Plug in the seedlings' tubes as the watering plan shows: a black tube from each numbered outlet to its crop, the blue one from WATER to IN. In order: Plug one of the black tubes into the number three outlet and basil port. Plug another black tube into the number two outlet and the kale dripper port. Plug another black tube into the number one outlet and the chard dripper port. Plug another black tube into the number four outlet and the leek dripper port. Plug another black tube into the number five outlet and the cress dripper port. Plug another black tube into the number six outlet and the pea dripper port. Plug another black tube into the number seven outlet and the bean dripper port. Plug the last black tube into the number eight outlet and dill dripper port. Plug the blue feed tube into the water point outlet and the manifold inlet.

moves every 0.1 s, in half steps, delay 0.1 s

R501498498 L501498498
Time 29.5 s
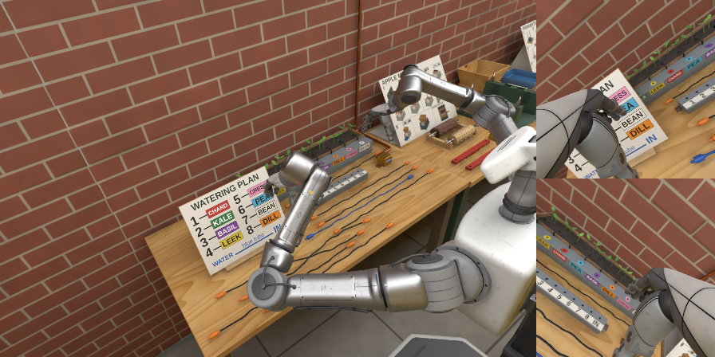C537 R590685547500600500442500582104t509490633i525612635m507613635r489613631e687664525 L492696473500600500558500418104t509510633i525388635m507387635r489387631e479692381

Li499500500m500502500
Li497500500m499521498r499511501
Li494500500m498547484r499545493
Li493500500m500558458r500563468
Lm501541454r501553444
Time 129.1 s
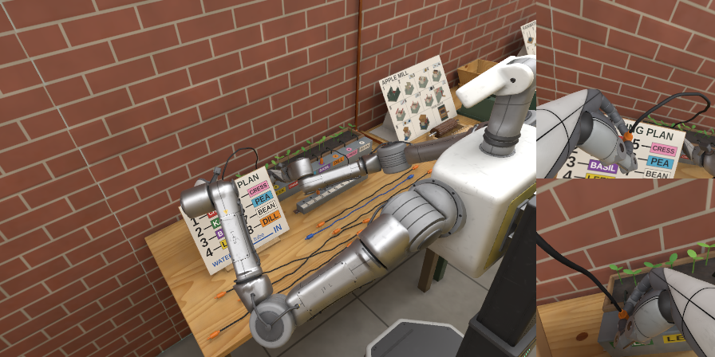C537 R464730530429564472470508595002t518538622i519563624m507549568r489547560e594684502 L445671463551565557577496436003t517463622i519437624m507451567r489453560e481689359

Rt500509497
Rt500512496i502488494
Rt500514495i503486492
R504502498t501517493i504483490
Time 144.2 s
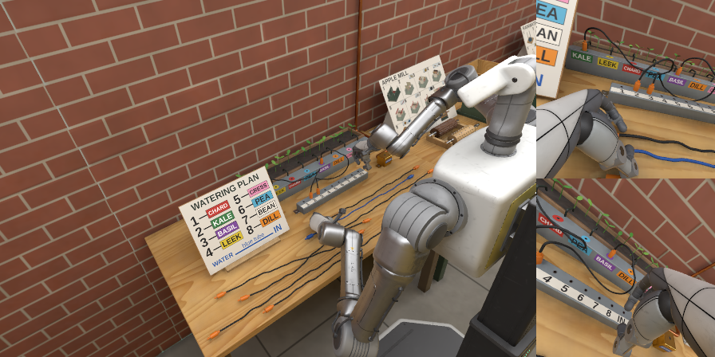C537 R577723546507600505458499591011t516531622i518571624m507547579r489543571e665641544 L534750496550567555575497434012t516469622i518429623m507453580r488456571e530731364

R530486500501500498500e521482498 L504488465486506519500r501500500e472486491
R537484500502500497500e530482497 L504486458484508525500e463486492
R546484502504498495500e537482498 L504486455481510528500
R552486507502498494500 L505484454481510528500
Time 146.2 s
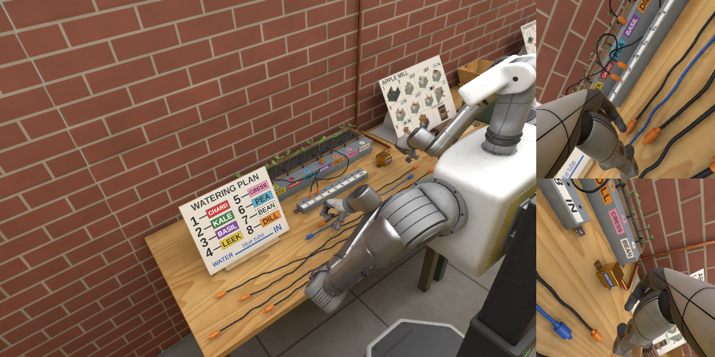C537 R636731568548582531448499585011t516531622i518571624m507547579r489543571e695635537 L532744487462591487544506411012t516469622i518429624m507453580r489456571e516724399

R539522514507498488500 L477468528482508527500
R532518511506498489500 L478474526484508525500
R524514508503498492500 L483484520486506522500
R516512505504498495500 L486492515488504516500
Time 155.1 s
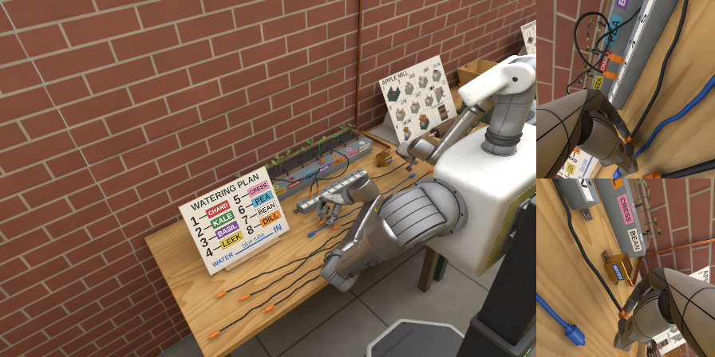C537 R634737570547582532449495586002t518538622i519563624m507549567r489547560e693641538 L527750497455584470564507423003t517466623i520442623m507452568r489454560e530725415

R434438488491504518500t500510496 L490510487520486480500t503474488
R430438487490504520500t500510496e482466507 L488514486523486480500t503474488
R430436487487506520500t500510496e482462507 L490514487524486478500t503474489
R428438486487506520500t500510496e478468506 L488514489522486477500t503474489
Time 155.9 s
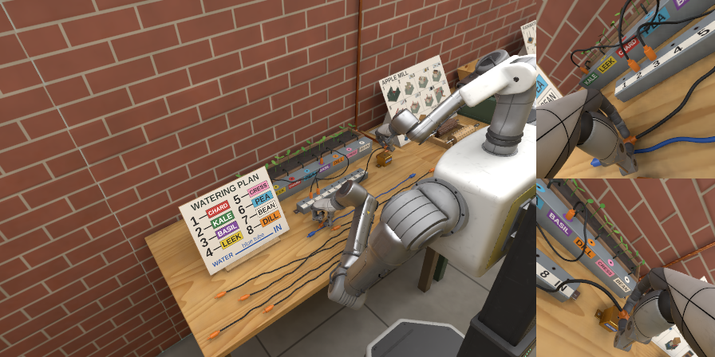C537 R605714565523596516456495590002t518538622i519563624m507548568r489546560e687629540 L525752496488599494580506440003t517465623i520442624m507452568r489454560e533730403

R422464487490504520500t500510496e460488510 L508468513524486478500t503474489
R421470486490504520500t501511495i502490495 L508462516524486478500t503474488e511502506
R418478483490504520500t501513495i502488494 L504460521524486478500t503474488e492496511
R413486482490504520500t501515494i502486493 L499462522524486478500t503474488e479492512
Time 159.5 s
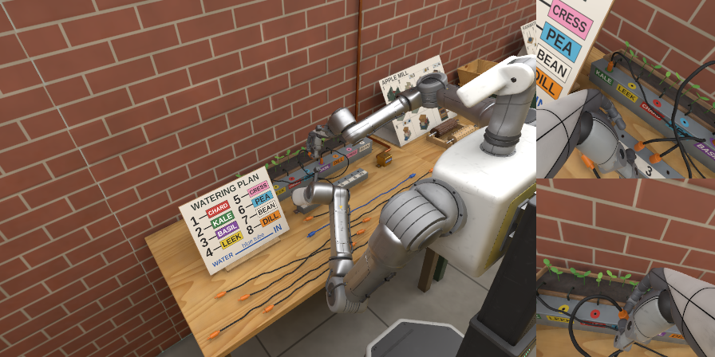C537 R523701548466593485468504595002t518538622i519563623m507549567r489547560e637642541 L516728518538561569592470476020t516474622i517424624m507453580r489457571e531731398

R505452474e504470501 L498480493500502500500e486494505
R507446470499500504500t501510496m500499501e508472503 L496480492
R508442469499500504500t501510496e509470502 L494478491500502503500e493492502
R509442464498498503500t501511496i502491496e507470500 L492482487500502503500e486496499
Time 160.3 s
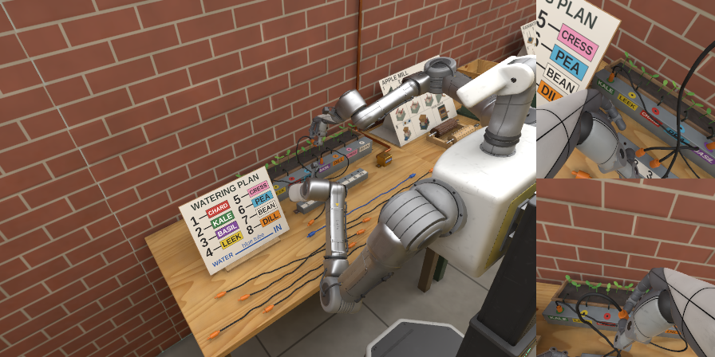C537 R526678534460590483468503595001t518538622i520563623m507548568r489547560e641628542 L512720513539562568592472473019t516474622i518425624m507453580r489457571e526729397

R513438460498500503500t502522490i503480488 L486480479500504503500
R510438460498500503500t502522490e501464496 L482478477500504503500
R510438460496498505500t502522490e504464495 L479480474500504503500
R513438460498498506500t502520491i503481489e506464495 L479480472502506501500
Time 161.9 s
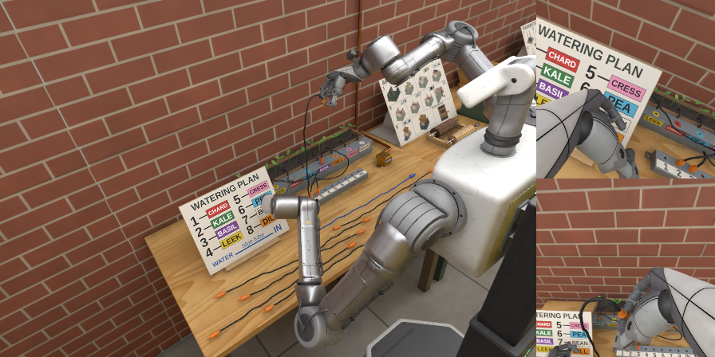C537 R533623505447581477467504594002t518538622i520563623m507549567r489547559e645598535 L488709484544565562588483456019t516474622i518425624m507453580r489457571e506719366

R500446483 L468498456502508504500
R496454485499498504500e496476489 L470498460501506506500
R495462486 L475500466501504506500
R496468489499500504500 L480500473500504503500
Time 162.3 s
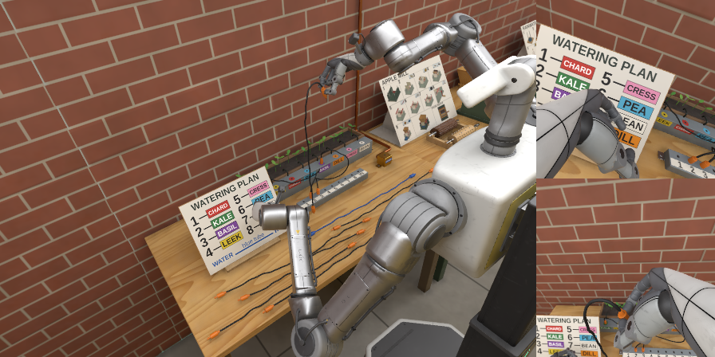C537 R532613502444580477466504594002t518538622i520563623m507549567r489547560e645592533 L481709475544566561586486451019t516474622i518425624m507453580r489457571e504714356

R496476489 L486500479500504503500
R496480492498500503500 L488500483500504503500
R498484493 L492500487
R501490496 L496500492
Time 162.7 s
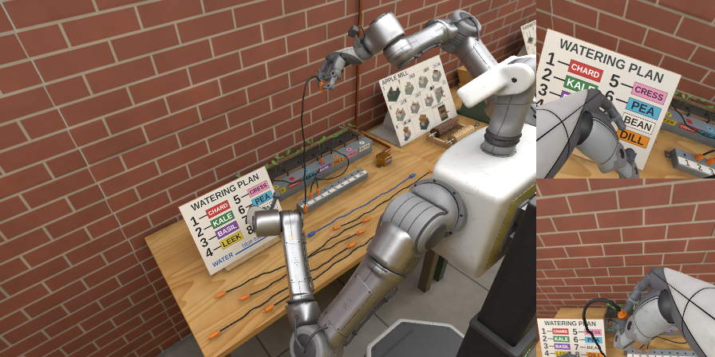C537 R530609500443578476466505594002t518538622i520563623m507549567r489547560e643591531 L478710472545566560585488449019t516474622i518425624m507453580r489457571e504712352

R502494497 L501498496
hold
hold
hold
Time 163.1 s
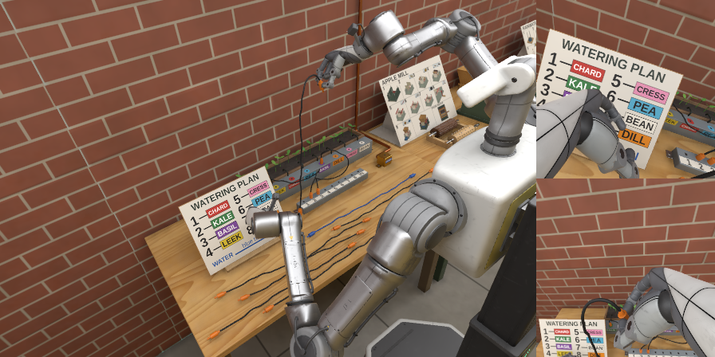C537 R530608500443578476466505594002t518538622i520563623m507549567r489547560e643590531 L478710471545566560585488449019t516474622i518425624m507453580r489457571e504712351

hold
R506500499
R507500500 L506496502
hold
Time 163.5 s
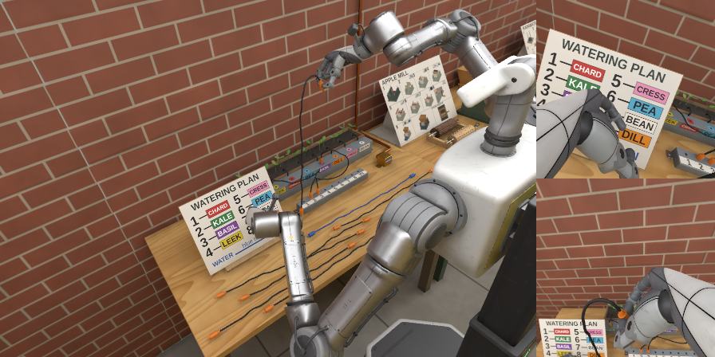C537 R530609500443578476466505594002t518538622i520563623m507549567r489547560e643591531 L478710471545566560585488449019t516474622i518425624m507453580r489457571e504712352

R507498500
hold
R504498498
hold
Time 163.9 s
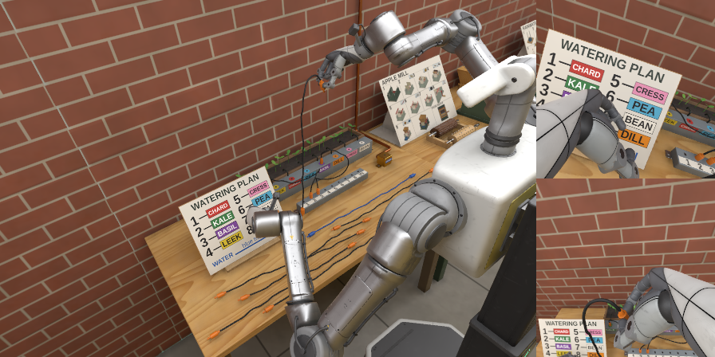C537 R530609500443578476466505594002t518538622i520563623m507549567r489547560e643591532 L478710471545566560585488449019t516474622i518425624m507453580r489457571e504712352

R502496497 L502498497502502501500
R501494496500500503500 L499500494
R498490493 L494500491
R495486494 L492500487500502503500
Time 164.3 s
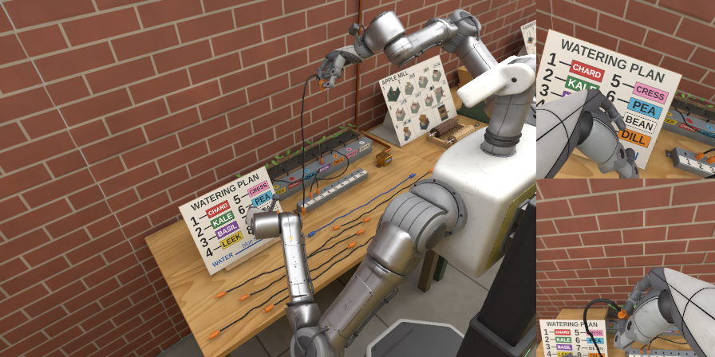C537 R530608499442578476466504594002t518538622i520563623m507549567r489547560e643590531 L478710470545566560585488448019t516474622i518425624m507453580r489457571e504712350

R490482490499500502500 L490500483500504503500
R487480488498500503500 L487502480500506503500
R485478484499500504500 L484502478500506503500
R480478480499500504500 L482502474502506504500
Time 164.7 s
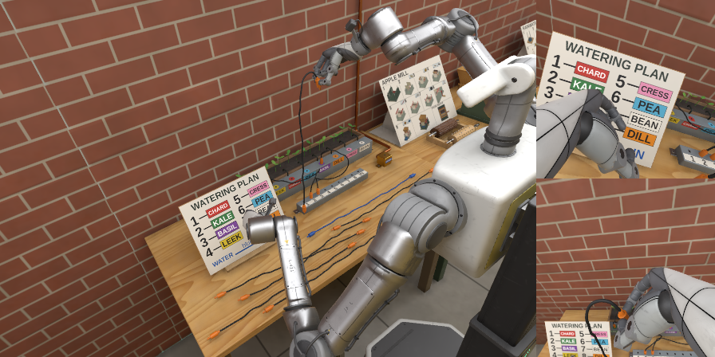C537 R526604497441577475466504594002t518538622i520563623m507549567r489547560e639589530 L474711466546567558583490445019t516474622i518425624m507453580r489457571e503709346

R472478474498500506500 L482504471502506504500
R464482468498500506500 L480506470501506506500
R458484466498500506500e454490478 L479506472499506504500
R453490462498500506500e451492476 L480506473500506503500
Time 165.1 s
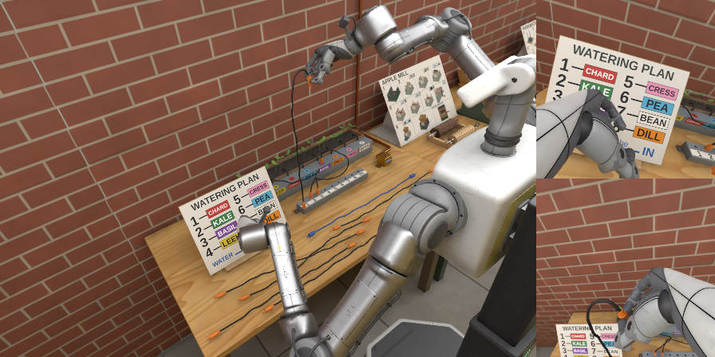C537 R518600491439574474466505594002t518538622i520563623m507549567r489547560e631586526 L470713460547568556581493441019t516474622i518425624m507453580r489457571e502705340

R450494457500500507500t502511496i501491496m500499501e444496475 L484504475502506504500
R448496456498500509500t502510496e440500473 L484504478502506504500
R447500458497500508500 L486504479501504506500
R450504460498500506500t502512495i502489495 L487506480499504504500
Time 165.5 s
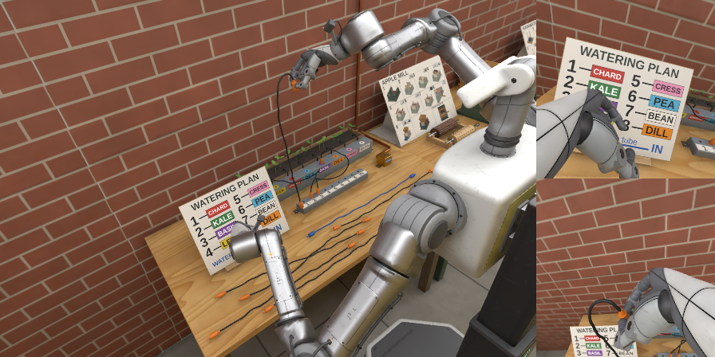C537 R505600482435571473465505594002t518538622i519563623m507548568r489547560e619586520 L465714455547569555578496438019t516474622i518425624m507453580r489457571e502702335

R456504462498500506500t502514494i502487494 L490506483500504503500
R460506463498500506500t502513495i502488495 L491504486500504503500
R462506467498500506500t502511496i501491496m500501499 L492504487500504503500
R467506470498500506500t502510496i501492496 L496506489500504503500
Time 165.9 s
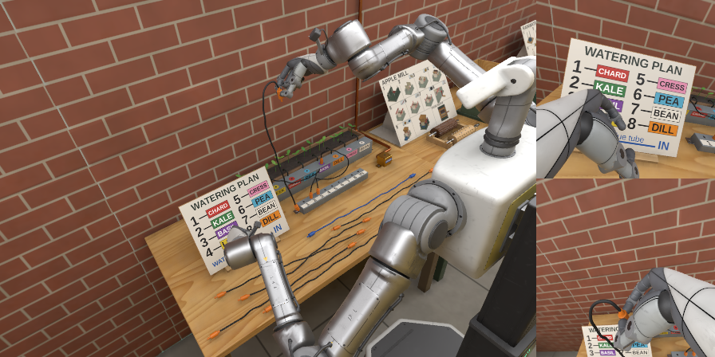C537 R495601474433569472465505594002t518538622i520563623m507549568r489547560e609587514 L463716452547570554576498435019t516474622i518425624m507453580r489457571e502700333

R471508476498500506500e468504479 L497506490500504503500
R476508479 L498506493
R480506480499500504500m500499501 L499506494502502501500
R483506482499500504500 L502506497502504501500
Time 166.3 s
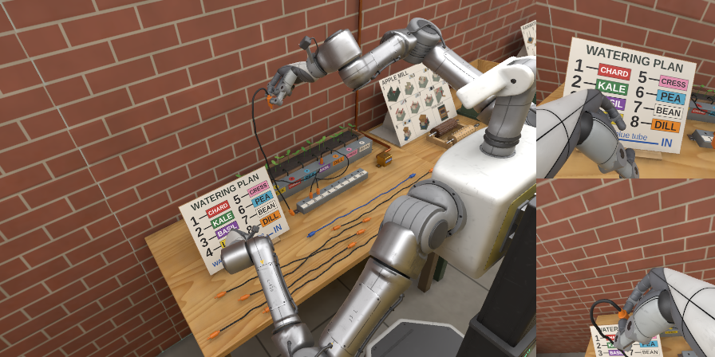C537 R489603469431567471465505594002t518538622i519563623m507549567r489547560e603588511 L462718451548570553575499434019t516474622i518425624m507453580r489457571e502699332

R488506486 L503504500
R492506491500500503500 L503504502499502502500
R498506493 L506504502
R502506497499500502500 L506502502
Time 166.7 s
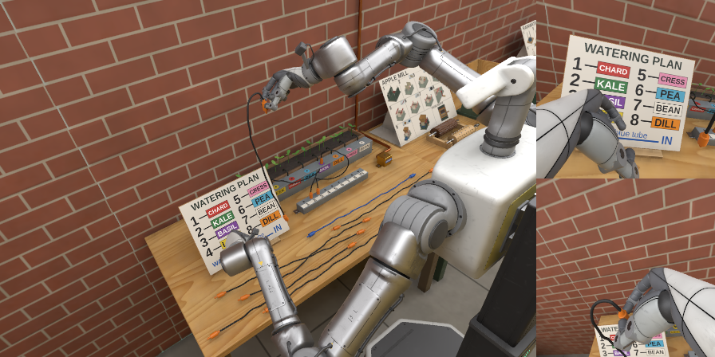C537 R486605467430566471465504594002t518538622i519563623m507548568r489547560e601589509 L462719451548571552574500432019t516474622i518425624m507453580r489457571e502699332

R504504498
hold
hold
hold
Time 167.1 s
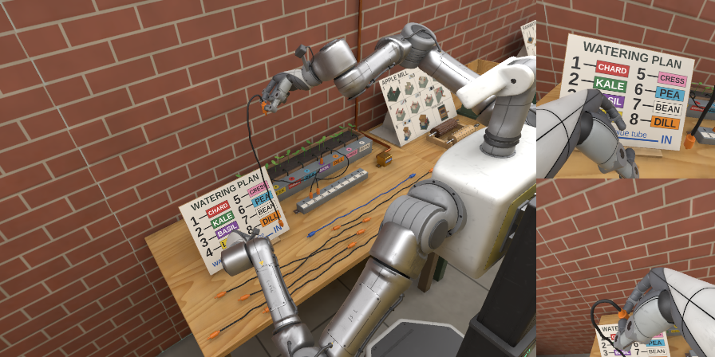C537 R486606467430565471465505594002t518538622i519563623m507548568r489547560e601590509 L462719451548571552574500432019t516474622i518425624m507453580r489457571e502700332

hold
hold
hold
hold
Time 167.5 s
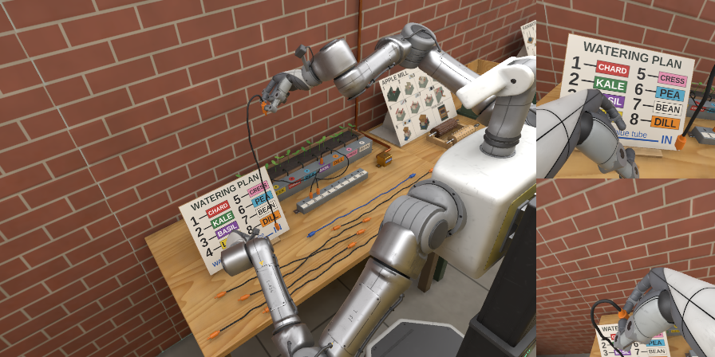C537 R486606467430565471465505594002t518538622i519563623m507548568r489547560e601590509 L462719451548571552574500432019t516474622i518425624m507453580r489457571e502700332

hold
hold
hold
hold
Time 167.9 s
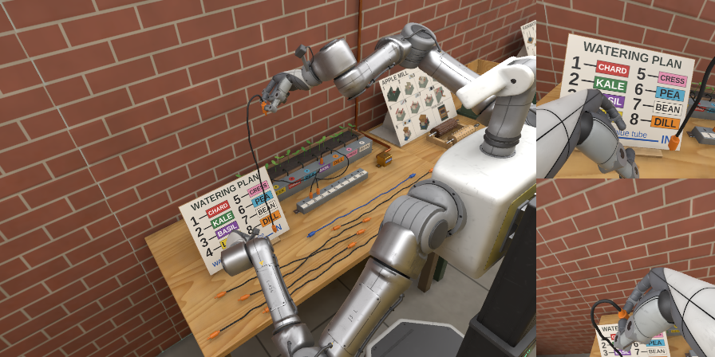C537 R486606467430565471465505594002t518538622i519563623m507548568r489547560e601590510 L462719451548571552574500432019t516474622i518425624m507453580r489457571e502700332

hold
hold
hold
hold
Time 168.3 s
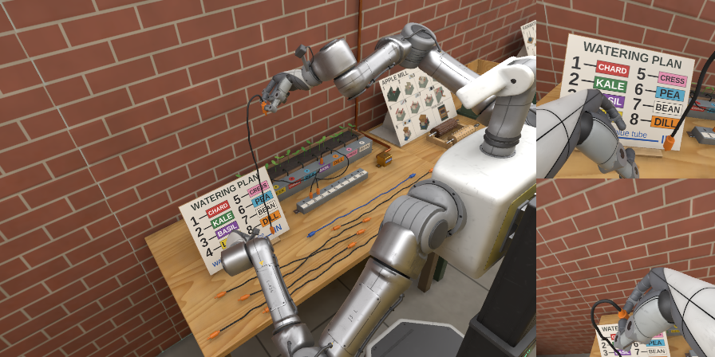C537 R486606467430565471465505594002t518538622i519563623m507548568r489547560e601590510 L462719451548571552574500432019t516474622i518425624m507453580r489457571e502700332

hold
hold
hold
hold
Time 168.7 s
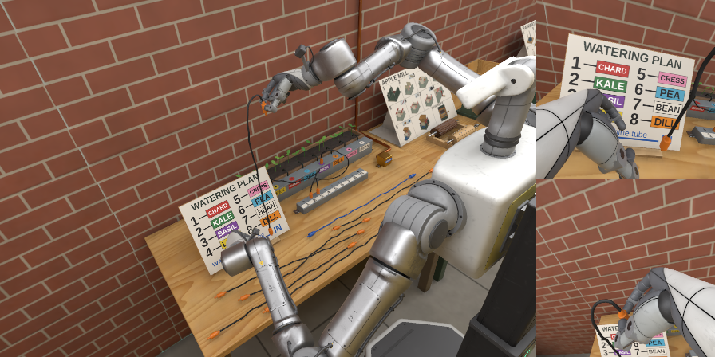C537 R486606467430565471465505594002t518538622i519563623m507548568r489547560e601590510 L462719451548571552574500432019t516474622i518425624m507453580r489457571e502700332

hold
hold
hold
hold
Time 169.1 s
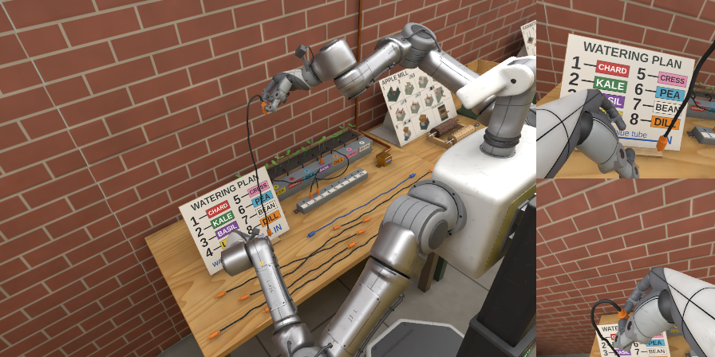C537 R486606467430565471465505594002t518538622i519563623m507548568r489547560e601590510 L462719451548571552574500432019t516474622i518425624m507453580r489457571e502700332

hold
hold
hold
hold
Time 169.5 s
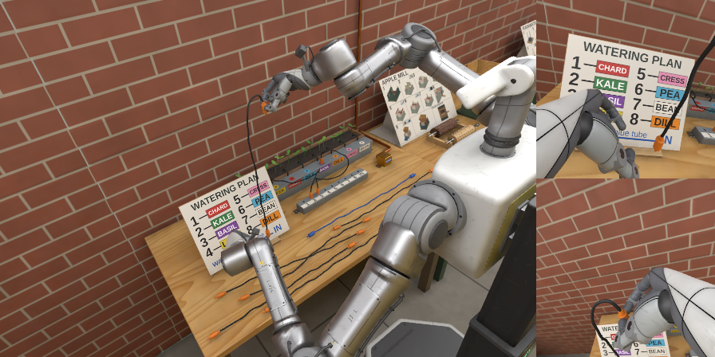C537 R486606467430565471465505594002t518538622i519563623m507548568r489547560e601590510 L462719451548571552574500432019t516474622i518425624m507453580r489457571e502700332

hold
hold
hold
hold
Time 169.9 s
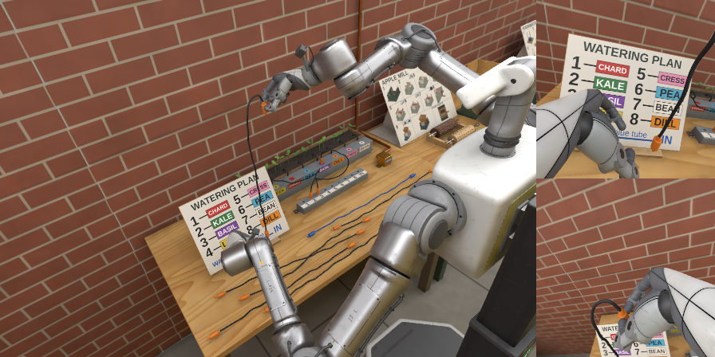C537 R486606467430565471465505594002t518538622i519563623m507548568r489547560e601590510 L462719451548571552574500432019t516474622i518425624m507453580r489457571e502700332

hold
hold
hold
hold
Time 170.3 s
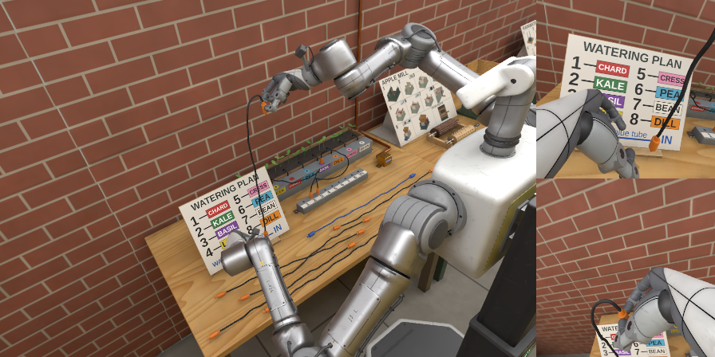C537 R486606467430565471465505594002t518538622i519563623m507548568r489547560e601590510 L462719451548571552574500432019t516474622i518425624m507453580r489457571e502700332

hold
hold
hold
hold
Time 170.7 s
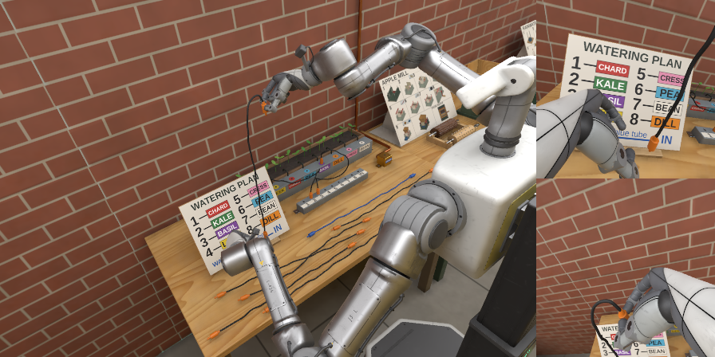C537 R486606467430565471465505594002t518538622i519563623m507548568r489547560e601590510 L462719451548571552574500432019t516474622i518425624m507453580r489457571e502700332

hold
hold
hold
hold
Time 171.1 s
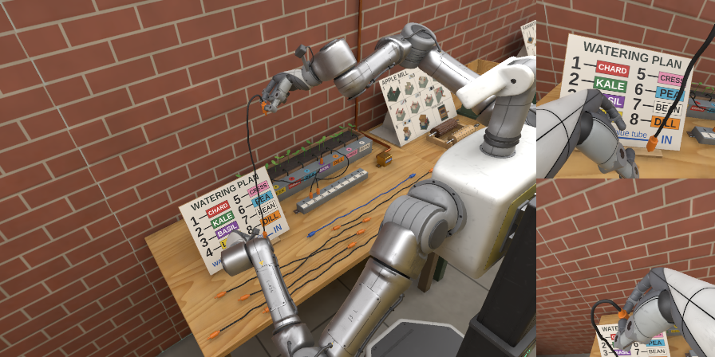C537 R486606467430565471465505594002t518538622i519563623m507548568r489547560e601590510 L462719451548571552574500432019t516474622i518425624m507453580r489457571e502700332

hold
hold
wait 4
L509500502503500500500
L518502506504500498500
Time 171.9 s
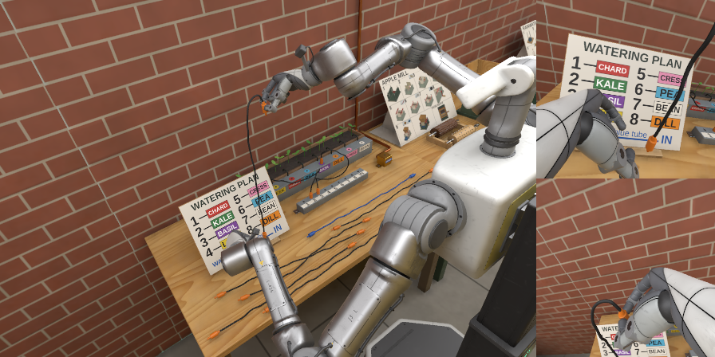C537 R486606467430565471465505594002t518538622i519563623m507548568r489547560e601590510 L462719451548570552574500432019t516474622i518425624m507453580r489457571e503700332

L526506512502500497500
L530508517502500497500
L530506520504500498500
L526504519
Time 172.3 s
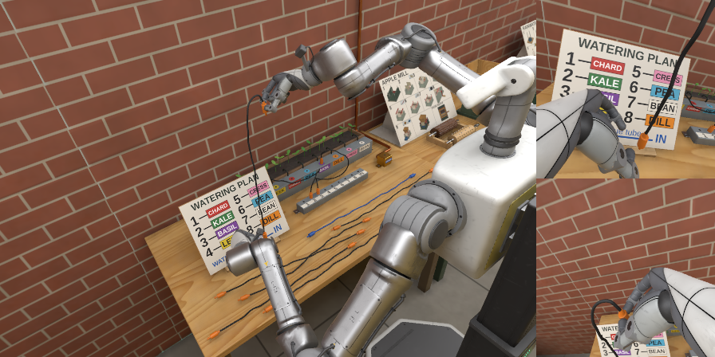C537 R486606467430565471465505594002t518538622i519563623m507548568r489547560e601590510 L467721454550568554574500432019t516474622i518425624m507453580r489457571e505704334

L521502516
L516500512
L511498508
L508496506
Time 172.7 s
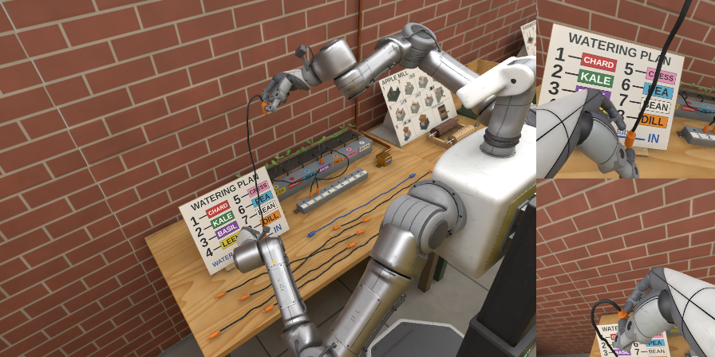C537 R486606467430565471465505594002t518538622i519563623m507548568r489547560e601590509 L471722457550568554574500433019t516474622i518425624m507453580r489457571e506706336

hold
hold
L503498500t500499500i500502500
Lt501495500i501505500
hold
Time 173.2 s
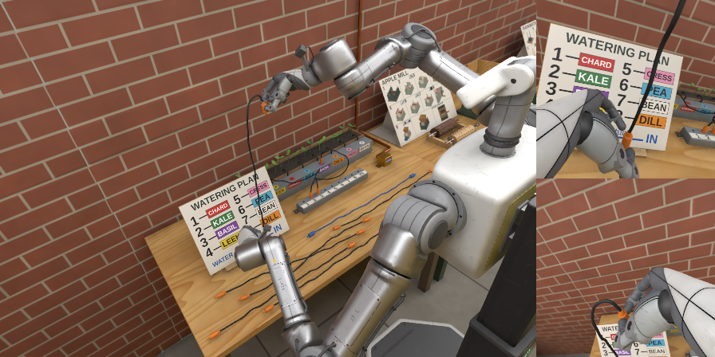C537 R486606467430565471465505594002t518538622i519563623m507548568r489547560e601590509 L471722458550568554574500432019t516474622i518425624m507453580r489457571e506706336

Lt501495500i501505500
Lt501496500i500505500
Lt501496500i500505500
Lt501496500i500505500
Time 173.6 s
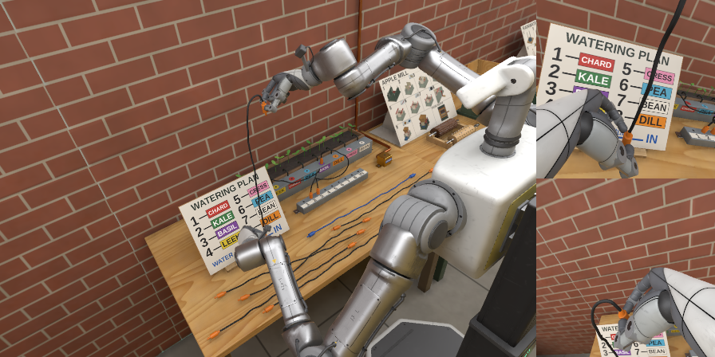C537 R486606467430565471465505594002t518538622i519563623m507548568r489547560e601590509 L471722458550568554574500432010t517468622i519431624m507453580r489457571e506706336

Lt501496500i501505500
Lt501496500i501505500
Lt499500500i500501499
Lt500492497i501508495m500500499r500500499
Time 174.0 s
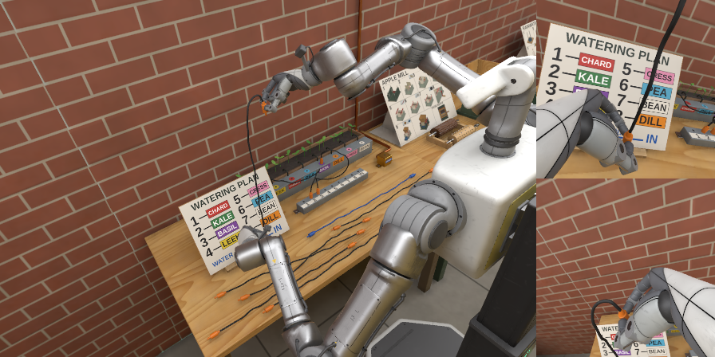C537 R486606467430565471465505594002t518538622i519563623m507548568r489547560e601590509 L471722458550568554574500432003t517464622i519436625m507453580r489457571e506706336

Lt502484494i503516491m500500496r500500497
Lt502477490i504521488
Lt502479491m500500497r500500497
Rt501509497 Lt502478491m500500497r500500497
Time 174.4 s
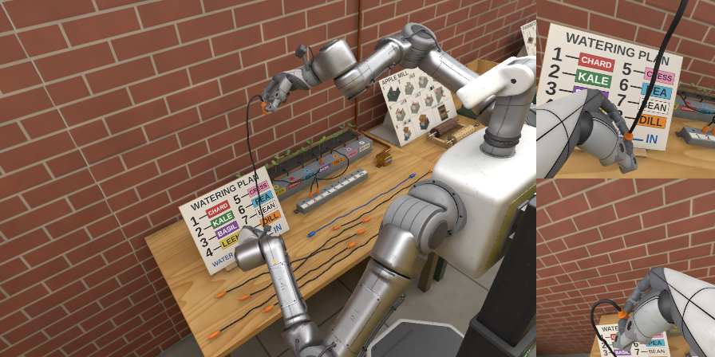C537 R486606467430565471465505594002t518538622i519563623m507548568r489547560e601590509 L471722458550568554574500432001t518463622i520438623m507453576r489457568e506706336

Lt502478491m500500497r500500497
Lt502478491m500500497r500499497
Lt502478490m500500497r500499497
Lt502478490m500500497r500499497
Lt502478490m500500497r500499497
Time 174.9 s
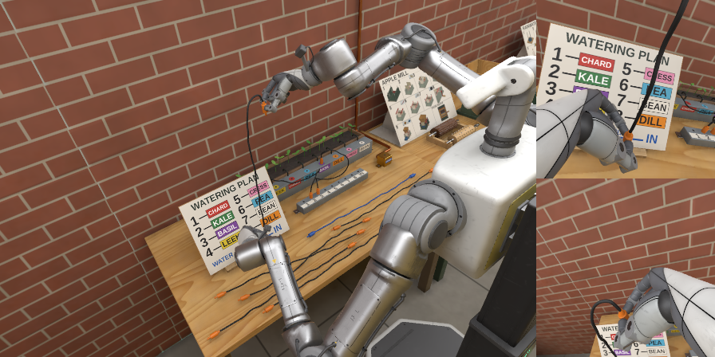C537 R486606467430565471465505594002t518538622i519563623m507548568r489547560e601590509 L471722458550568554574500432001t518462622i520438623m507453572r489456563e506706336

Lt502478490m500500497
Lt502478490m500499498r500499498
Lt502478490m500499498r500498499
R503500502 L504496501t502478490
R505504506 L506492505500498497500t502478490
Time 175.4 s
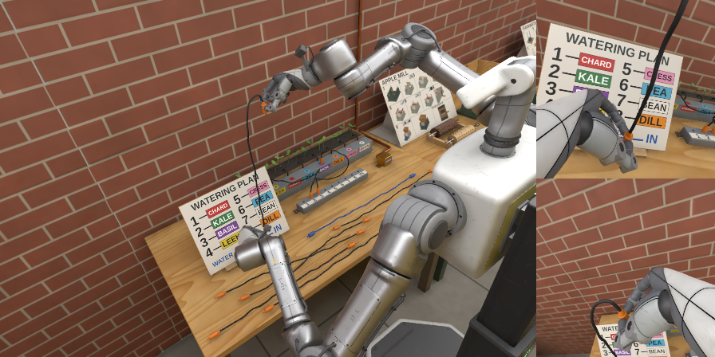C537 R486606467430565471465505594002t518538622i519563623m507548568r489547560e601590510 L471722458550568554574500433002t518462622i520438623m507452568r489454560e506706336

R506510515501502498500 L510488510500496497500t503478490
R509514522 L512484514499494494500t503478490
R511520528501502496500 L516480519499492494500t503478490
R512524537502502494500 L519476524500492493500t503478490
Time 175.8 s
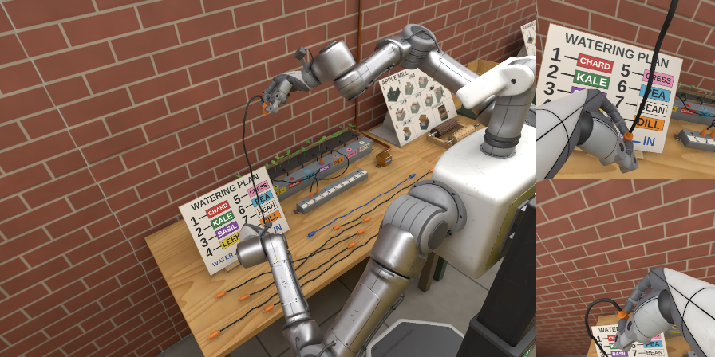C537 R486608470431566472466504594002t518538622i519563623m507548568r489547560e601591511 L472720460550566556576498435002t518462622i520438623m507452567r489453560e506707338

R512530544502502494500 L522470531499490492500t503478490
R513536552503504492500 L524466535498488489500t503478490
R516542559503504492500e518516523 L529460542498486489500t503478490
R518546563504504491500 L534458545498484486500t503478490
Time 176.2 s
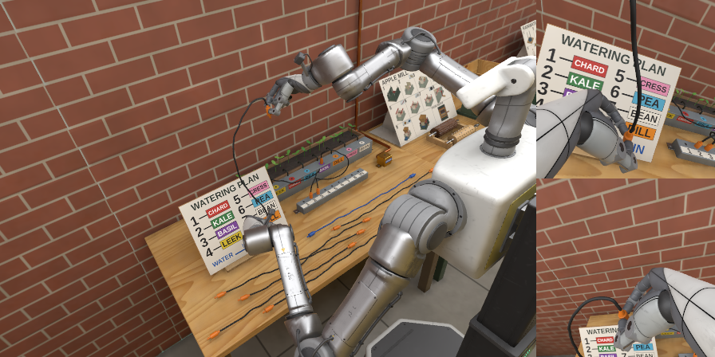C537 R488615479433570474468504595002t518538622i519563623m507548568r489547560e604595516 L476714467550563559580492441002t518462622i520438623m507452567r489453560e506711345

R518548566504504491500 L536456549498484486500t503478490
R517550568504504491500t501511496i501490496 L538456553498484486500t503478490
R517550570504504491500t501510496i501491496 L538458556497486488500t503478490
R517550570504504491500t501510496 L540458557498488489500t503478490
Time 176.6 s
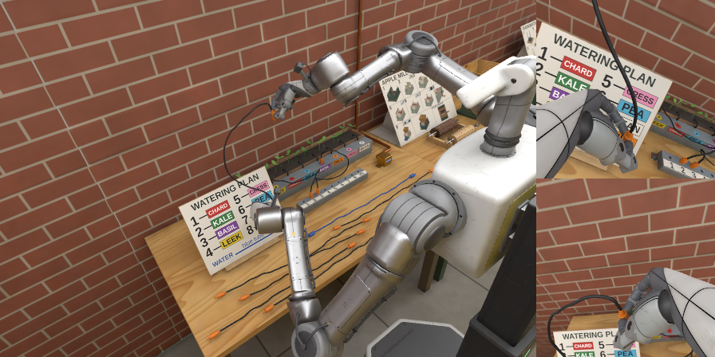C537 R492627496438576479471504596002t518538622i519563623m507548568r489547560e610601523 L484704479549559565586481452002t518462622i520438623m507452567r489453560e504716363

R518550569504506491500t501510496e517522520 L540460557500488490500t503478490i503520489
R517550568504506491500e517520518 L540462557500488490500
R517550568504504491500t501511496i502490496 L541464558499490492500
R518550569504504491500t501510496i502491496 L542466561499492492500
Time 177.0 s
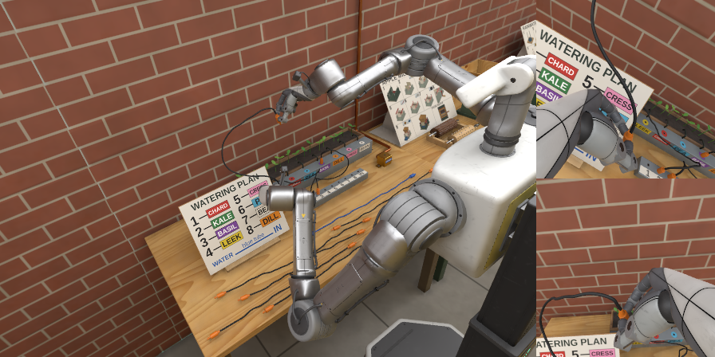C537 R495639511443580483475503597002t518538622i519563623m507548568r489547560e614606528 L492696492547555569588474460002t518462622i520438623m507452567r489453560e503718380

R517548570504504491500t501510496 L540468563498492493500
R517550568504504491500t501509496 L540472563499492494500
R517548568504506491500t501509497e509524512 L542476561499494494500
R517550568504506491500e507524510 L541482556499494494500
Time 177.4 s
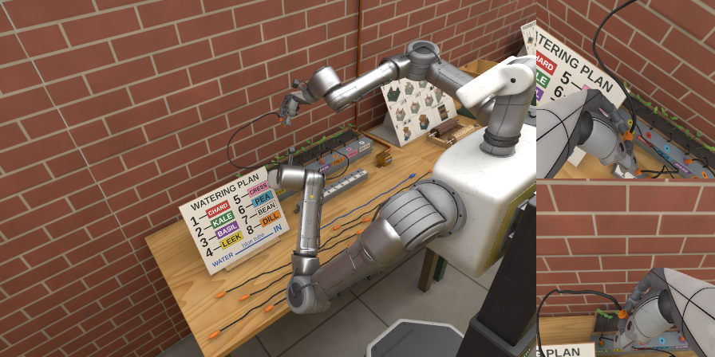C537 R497649525448584486477502597002t518538622i519563623m507548568r489547560e617610530 L499690504546554571589469465002t518462622i520438623m507452567r489453560e504717395

R517550568506504492500t501511496i501490495e507524510 L536492549499494494500
R516552565506504492500t501510496i501491496 L532502544501494496500
R516552559504504491500t501510496 L528512539501494496500
R515558554503504492500t501510496 L525522534499494494500
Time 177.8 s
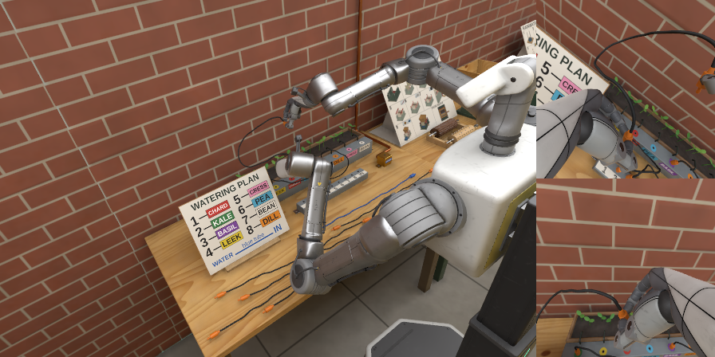C537 R500661540453588491480500598002t518538622i519563623m507548568r489547560e619615533 L506689515545552572589465469002t518462622i520438623m507452567r489453560e507716407

R512562544504504495500t501510496 L518532526498494496500
R510566537504502495500t501510496e496542505 L516540519500494497500
R508570529502502497500t501510496e493538502 L512552511501494496500
R508574523502502497500t501511496i502490496 L510562507501494496500
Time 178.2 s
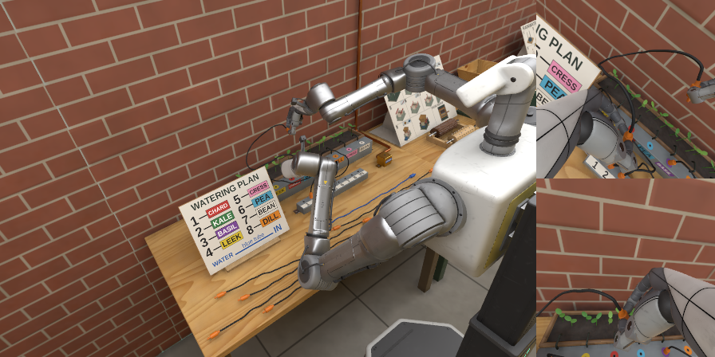C537 R503677551459591494482499598002t518538622i519563623m507548568r489547560e618625534 L510697522544551574589462474002t518462622i520438623m507452567r489453560e515720410

R506576515t501510497i502491497 L505568504500494497500
R505582506t501510496 L503572500500496497500e524522471
R503584502t500510497i501491496 L503572500498496499500e522518471
R503584500t501510496 L501568498499496502500e522516477
